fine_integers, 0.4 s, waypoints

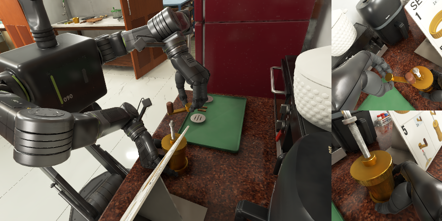R 490 -6 15, 66 36 -65, 48 -88 0, 47, tips 15 4 124, 15 87 125, 6 45 62, -10 43 56, -22 42 51. L 517 61 200, -2 -8 -100, -97 25 0, 13, tips 15 -32 124, 24 -62 125, 6 -58 125, -10 -43 56, -22 -42 51. Base. Camera 736 -359 513, -48 67 -57, 85 52 -10
48962,-636,1517,-26006,-6703,-11900,4672,1509,434,12449,1489,8724,12541,604,4488,6225,-999,4312,5590,-2197,4201,5062,51674,6140,20013,18874,-24321,726,1255,1495,-3243,12403,2387,-6168,12532,601,-5829,12458,-975,-4272,5552,-2204,-4188,5057,0,0,0

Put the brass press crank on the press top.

48969,-715,1509,-26009,-6673,-11838,3136,1651,1526,12461,1676,7576,12534,603,4485,6233,-1017,4296,5577,-2120,4118,5128,49612,-127,21707,18687,-24173,965,0,1708,-4728,11911,2206,-5293,12225,564,-5376,12279,-984,-4291,5531,-2119,-4059,5181,-48,24,3
